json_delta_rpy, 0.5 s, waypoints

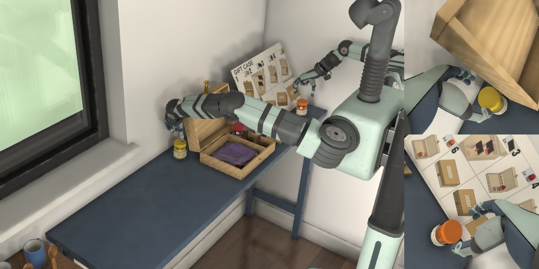R 467 -473 109, 1 3 -100, 97 25 2, 63, tips 12 2 104, 20 77 105, 5 76 105, -9 34 55. L 683 140 105, -11 -18 -98, -89 46 1, 62, tips 12 -2 104, 20 -76 105, 5 -77 105, -9 -34 55. Base. Camera -331 1379 1119, 50 -68 -54, -80 -60 2

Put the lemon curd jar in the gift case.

{"right": {"position": {"x": 0.1, "y": 0.1, "z": 0.1}, "thumb": {"thumb_x": 0.2, "thumb_y": -0.8, "thumb_z": -0.1}, "index": {"index_x": 0.0, "index_y": -0.2, "index_z": 0.0}, "middle": {"middle_x": 0.0, "middle_y": -0.2, "middle_z": 0.0}, "ring": {"ring_x": 0.0, "ring_y": 0.0, "ring_z": 0.1}}, "left": {"position": {"x": -3.0, "y": -6.8, "z": -43.4}, "thumb": {"thumb_x": 0.1, "thumb_y": -0.5, "thumb_z": 0.0}, "index": {"index_x": 0.0, "index_y": 0.8, "index_z": 0.0}, "middle": {"middle_x": 0.0, "middle_y": 0.2, "middle_z": 0.0}, "ring": {"ring_x": 0.0, "ring_y": 0.0, "ring_z": 0.1}}, "base": {"forward": 0.0, "left": -0.2, "turn_left": 0.0}}
